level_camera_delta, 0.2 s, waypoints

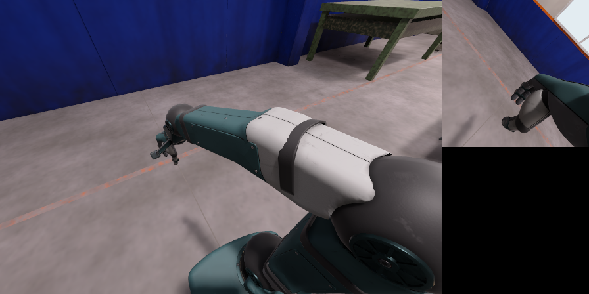R -175 424 386, 0 100 0, -68 0 73, 40, tips 15 19 124, 21 74 125, 4 74 125. Base. Camera 1446, 0 70 72, 100 0 0

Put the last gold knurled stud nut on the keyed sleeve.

R500500501500500500501t499500500i500500501m500500500 B528499459
